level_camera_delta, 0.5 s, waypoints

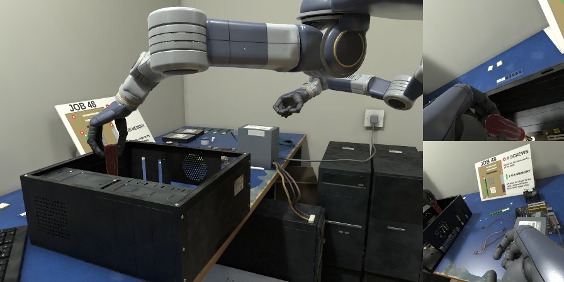R 272 196 1211, -27 56 -78, -92 9 39, 8, tips 18 30 106, 18 64 108, 7 43 74, -10 40 66, -21 40 59. L -267 226 840, -2 100 -1, 100 2 -10, 23, tips 16 -28 125, 22 -67 126, 4 -63 125, -13 -59 121, -28 -61 109. Base. Camera 411, 0 24 97, 100 2 0

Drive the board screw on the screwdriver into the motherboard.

R499500500500500500501t500499500i500500500m500500500r500500499l499500499 L497501500500587499485t504471490i498522492m500506498r500500500l500500500 B500500500
